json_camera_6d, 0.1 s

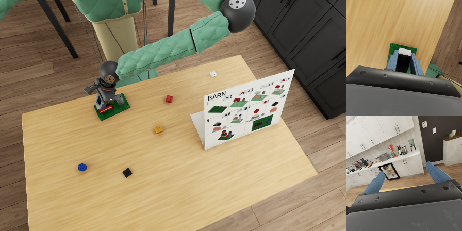R -397 -132 229, 52 82 -25, -85 50 -13, 110. L -344 -53 863, -48 57 67, -51 -80 32, 31. Camera 857, 6 -40 -91
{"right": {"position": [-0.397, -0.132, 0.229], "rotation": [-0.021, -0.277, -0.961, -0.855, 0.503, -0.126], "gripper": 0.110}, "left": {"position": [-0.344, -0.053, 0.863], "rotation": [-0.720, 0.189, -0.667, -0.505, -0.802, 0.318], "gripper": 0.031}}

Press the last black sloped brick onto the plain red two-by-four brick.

{"right": {"position": [-0.397, -0.133, 0.229], "rotation": [-0.021, -0.279, -0.960, -0.855, 0.503, -0.128], "gripper": 0.110}, "left": {"position": [-0.344, -0.054, 0.863], "rotation": [-0.721, 0.190, -0.666, -0.505, -0.803, 0.318], "gripper": 0.019}}
